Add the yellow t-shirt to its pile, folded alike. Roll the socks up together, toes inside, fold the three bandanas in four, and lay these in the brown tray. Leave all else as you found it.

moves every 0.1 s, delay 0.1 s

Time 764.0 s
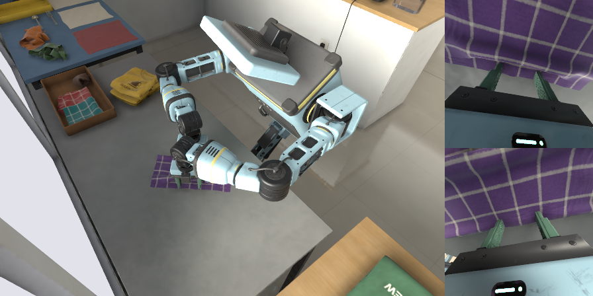C550 R469741435502600500400502505065e440689506 L467740403499600500600501495064e537682369

R500504500500500500493 L500504500500500500493
hold
R500504500500500500497
L500503500501500500497
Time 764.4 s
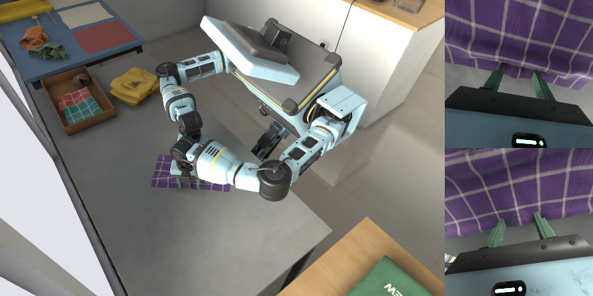C550 R469741434501600500400501504057e440689506 L467740403499600500600501495059e537682369

R500504500501500500497
L500504500
R499503500501500500493 L500504500500500500493
R499504500
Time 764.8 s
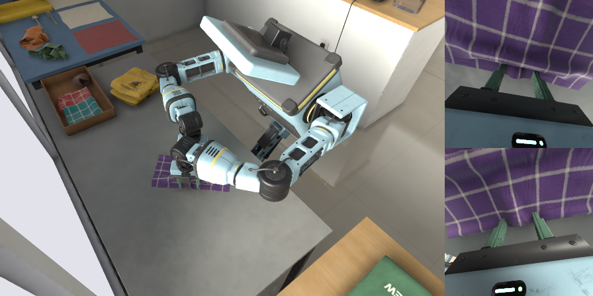C550 R469741434501600500400501504048e440689506 L467740403499600500600501495050e537682369

R499504500500500500497 L499504499500500500497
hold
hold
L500504500
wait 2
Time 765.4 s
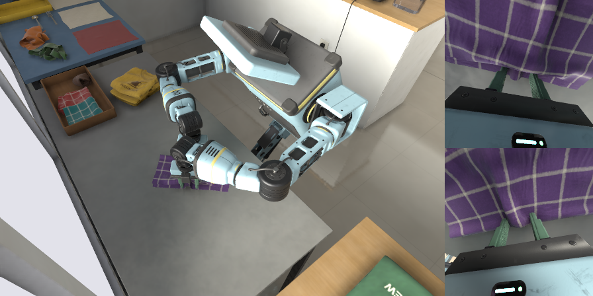C550 R469741434502600500400502504044e440689506 L467740403499600500600501495046e537682369

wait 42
R500504501500500500493 L500505500500500500493
hold
R499504500501501500497 L500504500500500500493
hold
